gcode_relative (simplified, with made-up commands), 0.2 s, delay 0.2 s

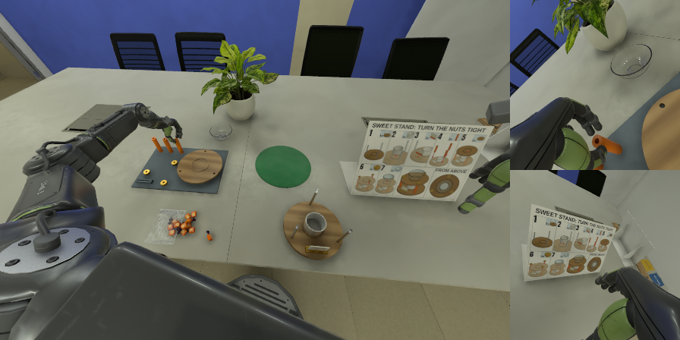R 418 -321 335, -1 0 -100, 87 -50 -1, 96, tips 15 -12 123, 21 106 124, 4 106 125, -13 107 122, -28 104 102. L 552 593 98, 0 0 -100, -99 -11 0, 22, tips 16 -31 123, 23 -68 124, 6 -68 124, -10 -40 64, -21 -39 58. Base. Head 20 50. Camera 94 28 624, 60 22 -77, 34 -94 0

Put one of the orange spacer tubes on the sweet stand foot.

T2 G91 G1 X0.3 Y1.0 Z-0.4 A0.0 B0.0 C0.0 S32.1
